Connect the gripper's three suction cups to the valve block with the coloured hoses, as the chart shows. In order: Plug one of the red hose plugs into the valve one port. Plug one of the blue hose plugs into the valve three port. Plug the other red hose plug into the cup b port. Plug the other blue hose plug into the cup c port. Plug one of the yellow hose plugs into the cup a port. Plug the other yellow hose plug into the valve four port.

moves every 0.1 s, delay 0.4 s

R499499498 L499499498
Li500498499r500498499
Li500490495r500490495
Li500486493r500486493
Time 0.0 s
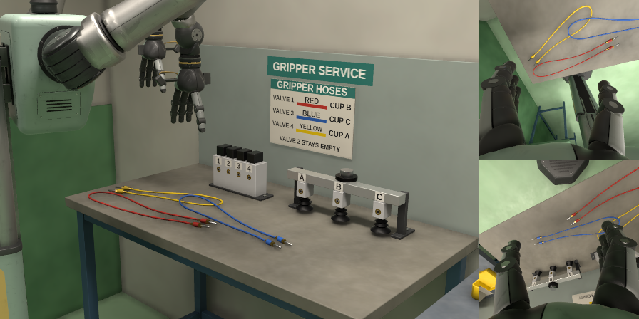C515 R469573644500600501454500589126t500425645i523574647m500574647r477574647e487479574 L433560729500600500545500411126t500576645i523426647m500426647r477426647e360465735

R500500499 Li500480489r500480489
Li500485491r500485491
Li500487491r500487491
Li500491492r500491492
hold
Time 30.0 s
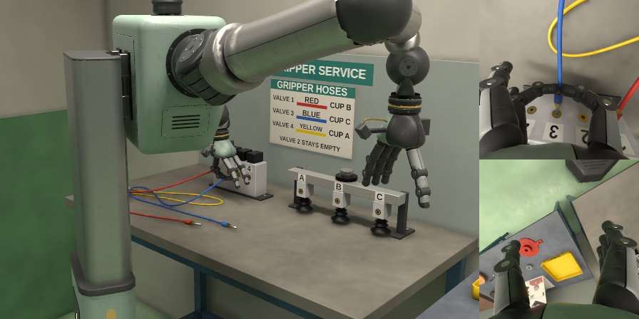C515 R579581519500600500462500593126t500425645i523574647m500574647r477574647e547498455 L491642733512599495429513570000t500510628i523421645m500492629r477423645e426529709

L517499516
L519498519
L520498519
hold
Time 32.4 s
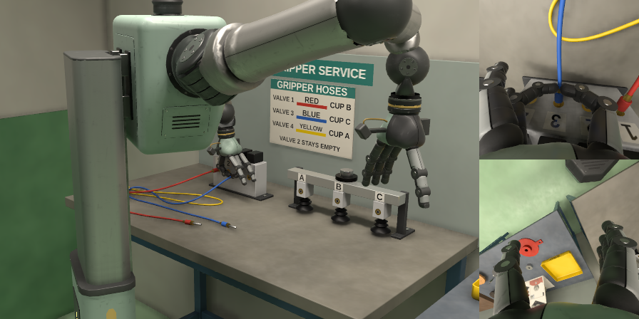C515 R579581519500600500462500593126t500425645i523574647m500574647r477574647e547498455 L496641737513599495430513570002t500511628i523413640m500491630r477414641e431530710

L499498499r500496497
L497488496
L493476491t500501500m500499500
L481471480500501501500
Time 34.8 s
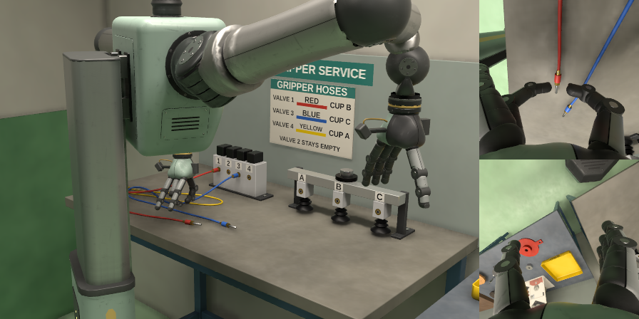C515 R579581519500600501462500593126t500425645i523574647m500574647r477574647e547498455 L460645674502599487547511587021t500520629i523398629m500481631r477398629e404525701

hold
L500508498
L500516496500501500500
L499521495
L499523495500501499500
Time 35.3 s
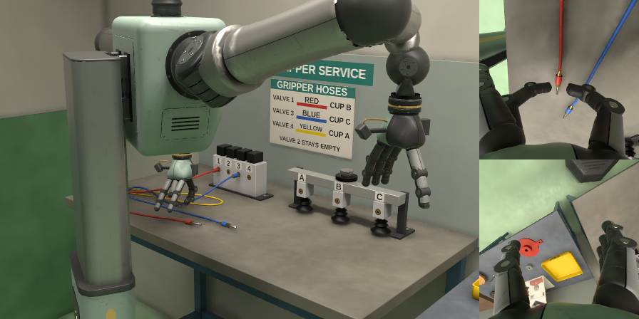C515 R579581519500600501462500593126t500425645i523574647m500574647r477574647e547498455 L459645674502599487547511587021t500520629i523398629m500481631r477398629e404525701

L499520497
L499514499t500498500m500502500
L499510499t500495500m500505500
L499506499m500505500
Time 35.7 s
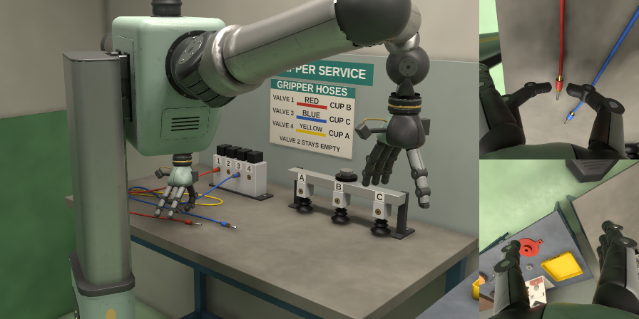C515 R579581519500600501462500593126t500425645i523574647m500574647r477574647e547498455 L460651673502599487548511587021t500520629i523398629m500481631r477398629e409527704

L499503499m500505500
Lt500498501m500505500
Lm500505500
Lt500498502m500505500
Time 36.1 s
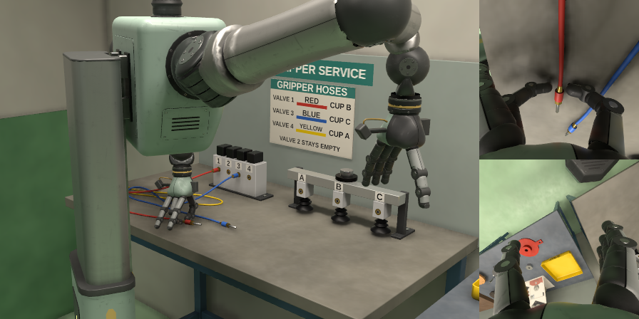C515 R579581519500600501462500593126t500425645i523574647m500574647r477574647e547498455 L460659672503599486549511587018t500519629i523398629m500483631r477398629e414530706

Lt500498502m500505500
Lt500497502m500501500
Lt500498499i500502502m500508496r500502502
Lt500493496i500506505m500515490r500506505
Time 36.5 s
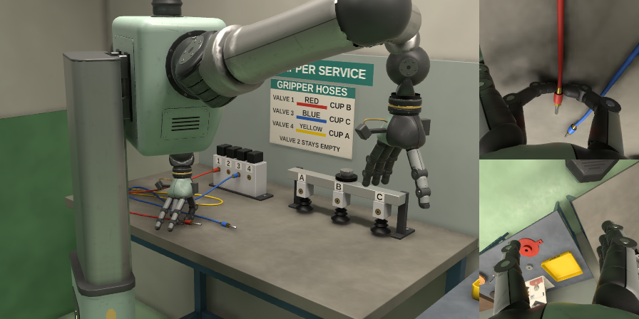C515 R579581519500600501462500593126t500425645i523574647m500574647r477574647e547498455 L460659672503599487549510587008t500514627i523398629m500489631r477398629e415530706

L498501499t500490494m500521486
L499496499i500506505r500506505
L499489499t500490495i500506505r500506505
L499483500t500492497i500507505m500514491r500507505
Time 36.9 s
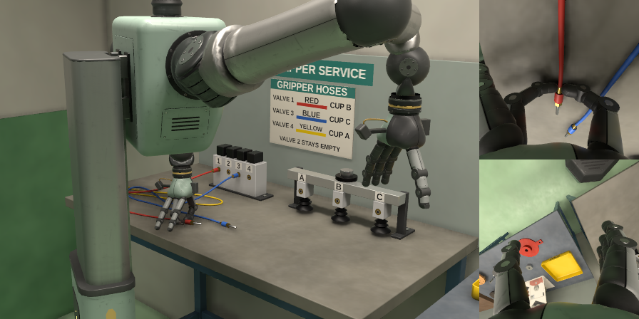C515 R579581519500600501462500593126t500425645i523574647m500574647r477574647e547498455 L460659672503599487549510587004t500513628i523398629m500491631r477398629e414530706

L499480500t500495499i500507505m500509495r500507505
L500478499r500505504
L500478499t500495498i500505503m500510494r500506503
L499486500m500511493r500503502
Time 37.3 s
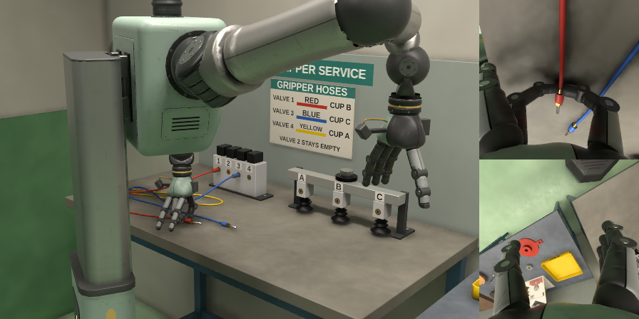C515 R579581519500600501462500593126t500425645i523574647m500574647r477574647e547498455 L460657672503599487549510587001t500512627i523404635m500493630r477404635e413530705

Lt500494497r500500499
Li500504502r500496497
hold
hold
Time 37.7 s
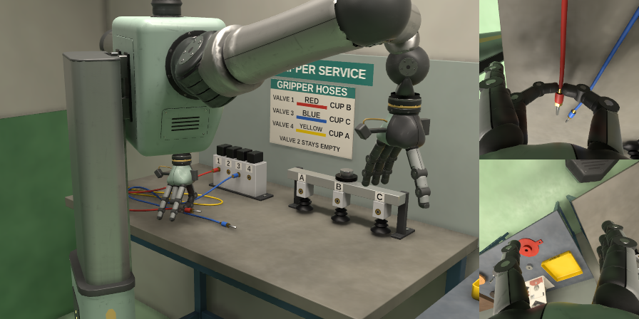C515 R579581519500600501462500593126t500425645i523574647m500574647r477574647e547498455 L460648672503599487549510587002t500513628i523411640m500493632r477411640e407526703

Li500503502
hold
hold
Li500500499
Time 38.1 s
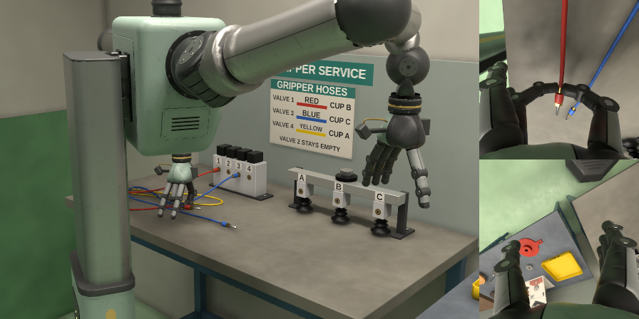C515 R579581519500600501462500593126t500425645i523574647m500574647r477574647e547498455 L460647672503599487549510587002t500513628i523416643m500493632r477416643e406525702

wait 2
L509492497500496500500t500492496i500503501m500514491
L521483494500492500500m500515490
L535477491500487501500
L546474489501483501500
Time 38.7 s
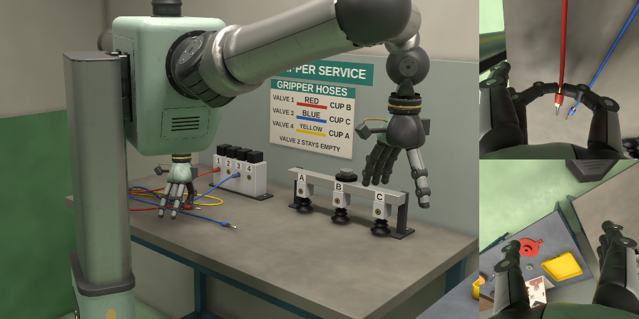C515 R579581519500600501462500593126t500425645i523574647m500574647r477574647e547498455 L460647672503599487549510587002t500513628i523419643m500493632r477416643e406525702

L553476488501480501500t500491495m500516489
L556481487500478501500t500489494m500519487e557509516
L558487486500477501500t500487492m500521484e564507514
L558493486500477500500t500486491m500524481e565508508
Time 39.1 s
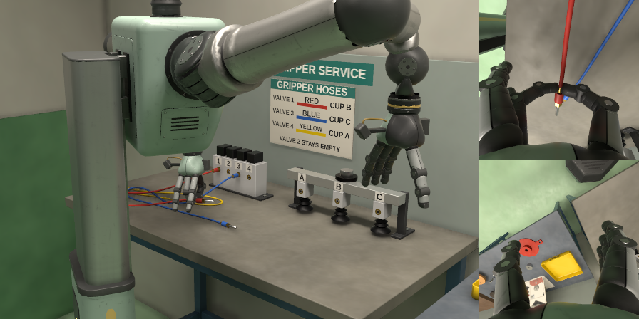C515 R579581519501600501462500593126t500425645i523574647m500574647r477574647e547498455 L471639669504599487535511593001t500512628i523421644m500493631r477416643e410527704

L559497485500477500500t500485490m500526479e566508503
L558498485500477501500t500483488m500528476
L558499486500477500500
L558500486499477500500t500483489
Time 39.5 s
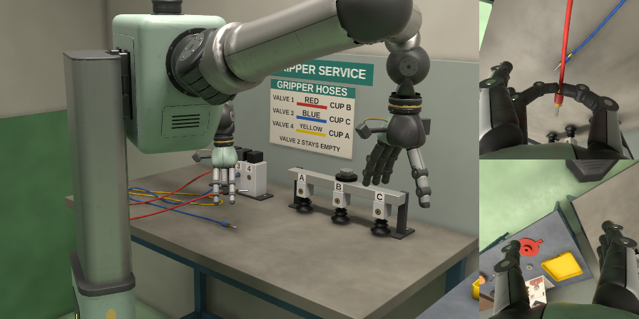C515 R579581519501600500462500593126t500425645i523574647m500574647r477574647e547498455 L497632664507599489503511599001t500512628i523422645m500493631r477416643e434531711

L557502486499477500500
L556504486500478500500
L553507488500480500500e548507478
L550511490500481499500e542508477
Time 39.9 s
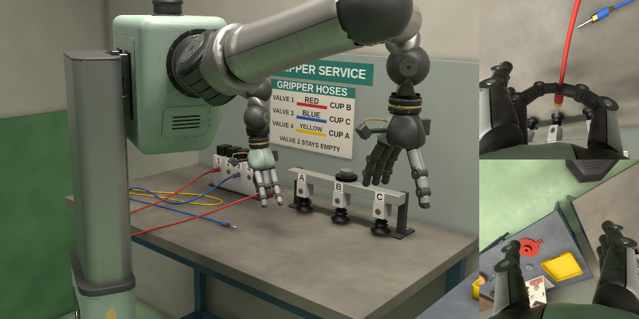C515 R579581519500600501462500593126t500425645i523574647m500574647r477574647e547498455 L523632658509599491468511594000t500511628i523422645m500493631r477416643e462535710

L543514499500485499500e533509479
L534516508500491499500e522509484
L524515513500496499500
L514512513
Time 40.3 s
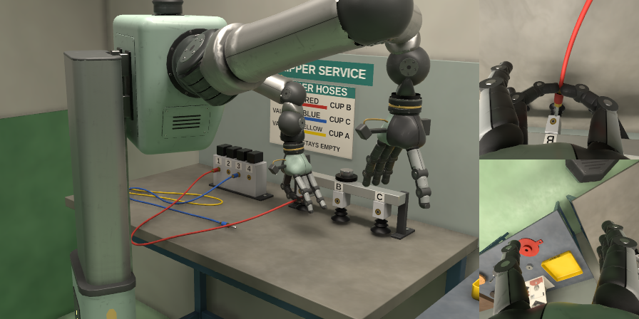C515 R579581519501600501462500593126t500425645i523574647m500574647r477574647e547498455 L548635652511599494439511579000t500511628i523422645m500493631r477416643e485538702

L506506509
L501501503500500499500t500486491i500502501m500524481r500496497
Lt500489494i500505502m500520487r500497498
Lt500492496i500504502m500515490
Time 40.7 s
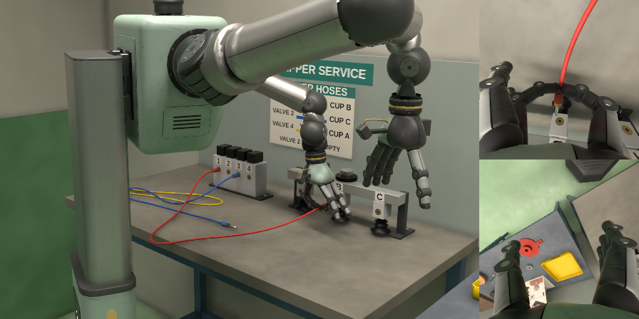C515 R579581519500600501462500593126t500425645i523574647m500574647r477574647e546498454 L562642655511599495430511571000t500511628i523422645m500493631r477416643e496542694

Li500501501r500495497
Li500499500m500516489
hold
L498499501
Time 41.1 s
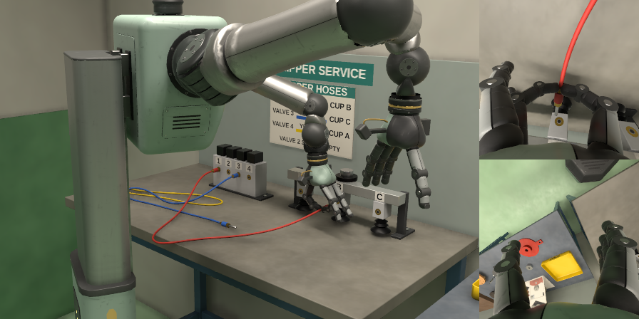C515 R579581519500600501462500593126t500425645i523574647m500574647r477574647e546498454 L563643657512599495430512571001t500511628i523424646m500493632r477417644e496543694

L498499501500499500500i500499499r500497498
hold
hold
L501499506
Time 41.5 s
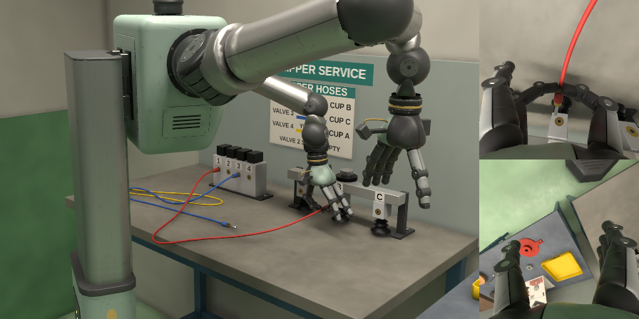C515 R579581519500600501462500593126t500425645i523574647m500574647r477574647e546498454 L563643657512599495430512571001t500512629i523424646m500493632r477414642e496543694

L503499512500499500500
L505500514
L506501511
L506502508
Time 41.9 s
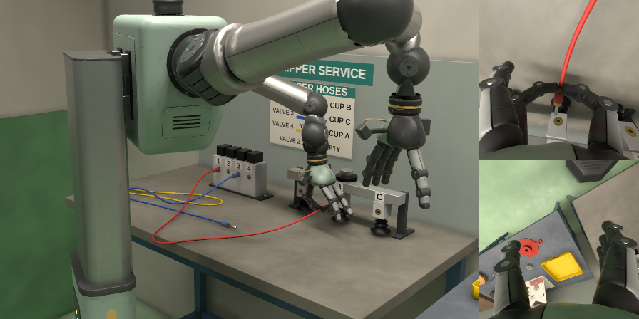C515 R579581519500600501462500593126t500425645i523574647m500574647r477574647e546498454 L563643657512599495430512570001t500512629i523423645m500493632r477414642e496543694

L505501507
L505496504
L507490503t500490494i500499500m500519487
L510491508t500488492m500521484
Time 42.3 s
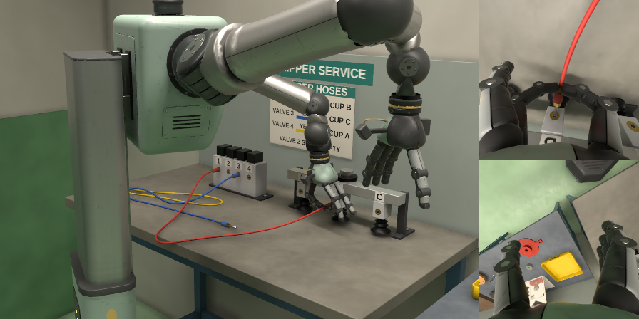C515 R579581519500600501462500593126t500425645i523574647m500574647r477574647e546498454 L566643663512599495429512570001t500512629i523423645m500493632r477414642e496542694

L512496513t500486491m500524482
L513499515t500485490m500526479
L513499516t500483488m500528476
L516498519m500529475
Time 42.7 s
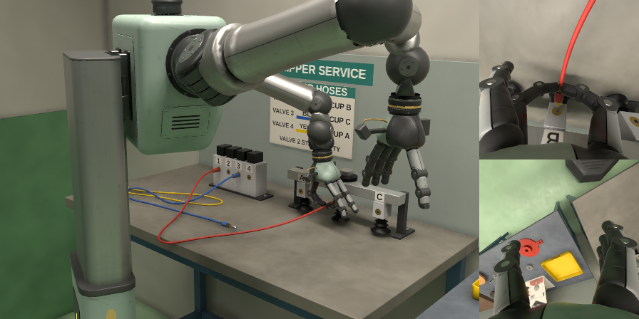C515 R579581519501600501462499593126t500425645i523574647m500574647r477574647e546498454 L568642663512599495429512570001t500512629i523423645m500493632r477414642e497542693

L516499519
Lt500483488
L513498516
hold
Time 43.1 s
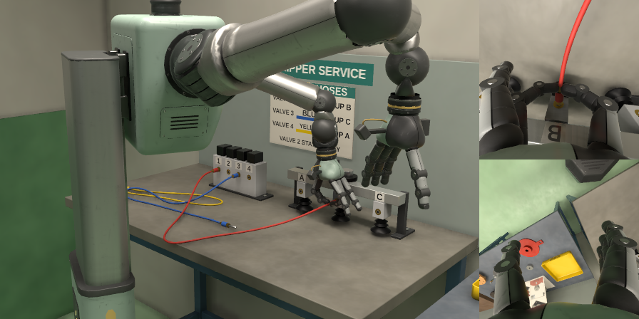C515 R579581518501600501462499593126t500425645i523574647m500574647r477574647e547498455 L571641666511599495429512570001t500511628i523422645m500493632r477414642e499542692

hold
L504499507
L497499499e495496505
L495499498
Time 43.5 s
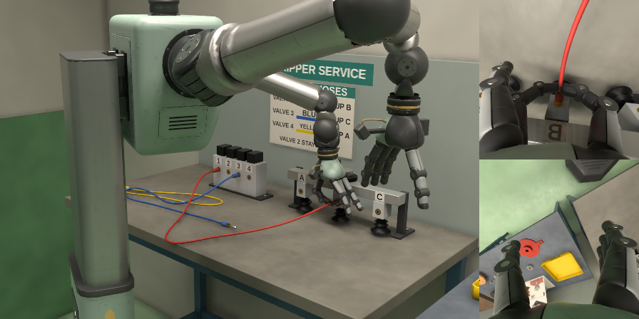C515 R578581518501600501462499593126t500425645i523574647m500574647r477574647e547498455 L572642667511599495430511570001t500511628i523422645m500493632r477414642e500542690

hold
hold
hold
Lt500484489i500502501m500527478r500499499
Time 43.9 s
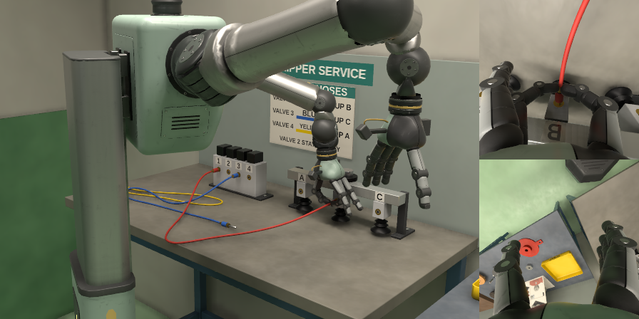C515 R580581519500600501462500593126t500425645i523574647m500574647r477574647e547498455 L571642666512599495429512569000t500511628i523422645m500493632r477414642e499541692

Lt500486491m500524481r500498499
Lt500491494i500495497m500517487r500496497
Lt500500498i500485492m500502495r500491494
L496499499500500499500t500507501i500476485m500492498r500486490
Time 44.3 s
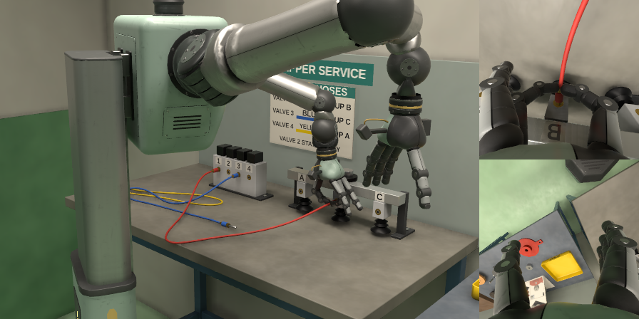C515 R579581519500600501462500593126t500425645i523574647m500574647r477574647e546498454 L571641666512599495429512569000t500511628i523422645m500493632r477414642e499541692

Lt500508501m500490498
Lt500508502i500487490m500490500r500493494
Lt500504501m500495501r500496497
Lt500501500r500496497
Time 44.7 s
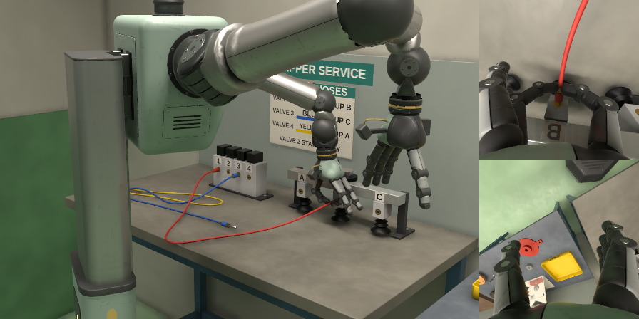C515 R579581519500600501462500593126t500425645i523574647m500574647r477574647e546498454 L571641666512599495429512570003t500512628i523414641m500491631r477411640e499541692

L499498500t500501499
L496489498t500501500
L492478494m500499500r500497497
L480472484500501500500
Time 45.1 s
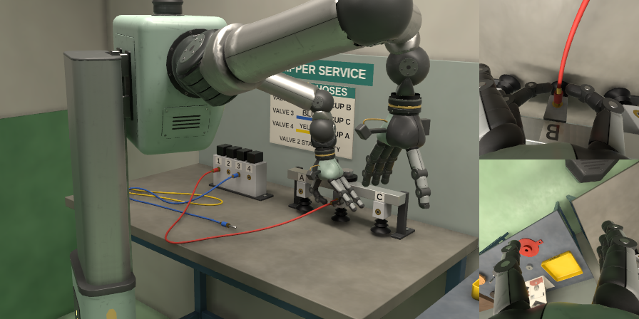C515 R579581519500600501462500593126t500425645i523574647m500574647r477574647e546498454 L570641666513599495429513569019t500519629i523398630m500482630r477404635e498541693

L468473476500504500500t500501500r500498498
L458481484500514500500
L453490496500523500500
L451497506500527501500e467492518
